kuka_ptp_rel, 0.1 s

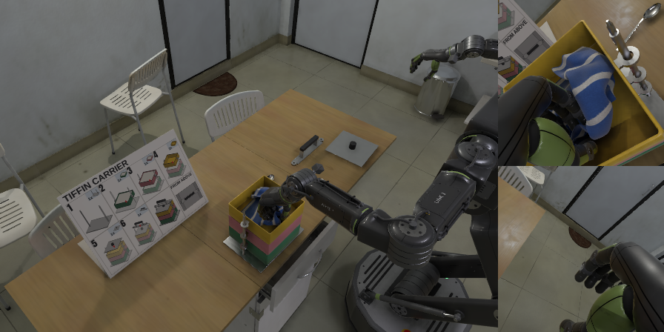R joints 72 97 -67 130 63 -53 43, 422 -378 268, 22 -1 -98, 98 1 22, 48, tips 15 15 124, 21 78 125, 4 79 125, -13 79 122, -28 81 109. L joints 92 95 -102 100 83 -52 11, 399 516 147, -14 -1 -99, -99 -5 14, 19, tips 15 -30 124, 21 -65 126, 4 -63 125, -13 -63 122, -28 -64 109. Torso joints 399. Base. Camera -43 1105 1058, 50 -52 -69, -71 -71 1

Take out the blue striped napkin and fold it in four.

R: GRIP(48.4)
L: GRIP(21.1)
